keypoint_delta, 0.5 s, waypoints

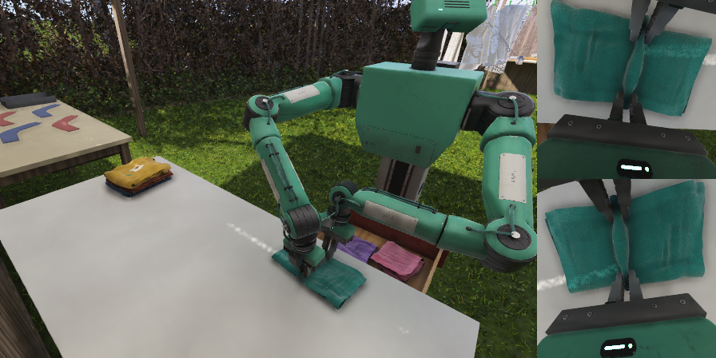R 122 633 574, 13 98 14, 70 1 -72, 10. L 202 631 645, -13 98 -13, -70 0 72, 11. Base. Camera 1461, 1 49 87, 100 -3 0

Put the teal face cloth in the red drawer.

R493355522518500492499500490 L518354486501499510482499508 B500500500
